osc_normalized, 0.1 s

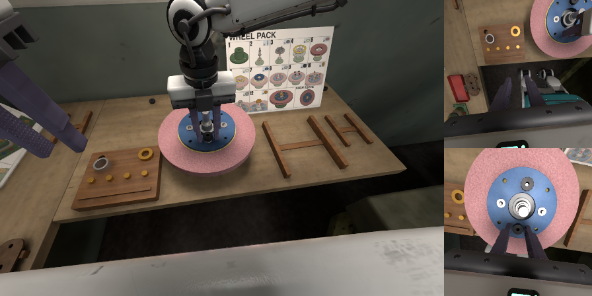R 430 5 148, -1 0 -100, 8 -100 0, 35. L 301 211 302, -1 0 -100, 12 -99 0, 35. Base. Head -5 54. Camera 143 -7 482, 58 -6 -81, -9 -100 0

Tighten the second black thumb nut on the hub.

[0.000, 0.000, 0.000, -0.002, 0.000, 0.354, 0.45, 0.000, 0.000, 0.000, 0.000, 0.000, 0.000, 0.46, 0.000, 0.000, 0.000, 0.000, 0.000]
